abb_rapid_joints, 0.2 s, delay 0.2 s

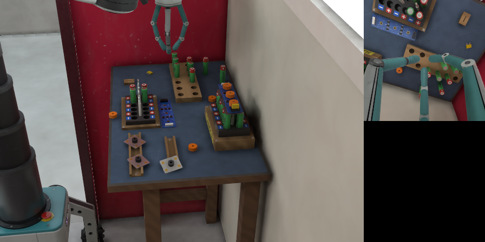R joints 77 13 -90 95 77 -89 2, 540 76 167, -1 0 -100, 17 99 0, 21, tips 0 -17 200, 15 9 200, -15 8 199. Torso joints 455. Camera 410 -1320 804, 10 83 -55, 99 -12 -1
MoveAbsJ [77.0,13.4,-89.7,95.3,77.1,-88.7,2.0], vmax, fine, tool0;
g_MoveTo 21.3;
Set_thumb [0.0,-17.2,199.6];
Set_index [14.6,8.6,200.0];
Set_middle [-14.8,8.4,199.4];
Set_torso [454.7];

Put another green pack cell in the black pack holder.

MoveAbsJ [75.6,0.9,-91.7,69.1,76.5,-82.9,-19.3], vmax, fine, tool0;
g_MoveTo 21.5;
Set_thumb [0.0,-17.3,199.5];
Set_index [14.7,8.7,199.9];
Set_middle [-14.8,8.5,199.4];
